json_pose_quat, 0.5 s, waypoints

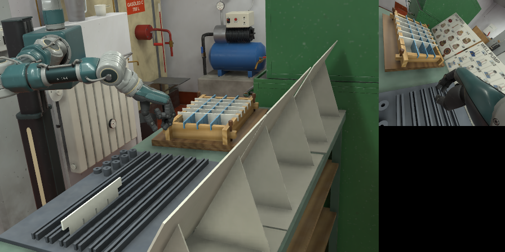R 493 -458 133, 6 3 -100, 89 45 7, 12, tips 15 33 124, 24 60 126, 6 60 125, -10 40 66, -22 39 59. Base. Camera 719 -1637 551, -11 94 -34, 99 9 -7
{"arm": {"position": [0.493, -0.458, 0.133], "rotation": [0.016, 0.522, 0.852, 0.030], "gripper": 0.012, "thumb": [0.015, 0.033, 0.124], "index": [0.024, 0.060, 0.126], "middle": [0.006, 0.060, 0.125], "ring": [-0.010, 0.040, 0.066], "little": [-0.022, 0.039, 0.059]}, "base": [0.000, 0.000, 0.000]}

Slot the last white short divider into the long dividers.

{"arm": {"position": [0.422, -0.644, 0.133], "rotation": [0.006, 0.739, 0.673, 0.011], "middle": [0.006, 0.061, 0.125]}}
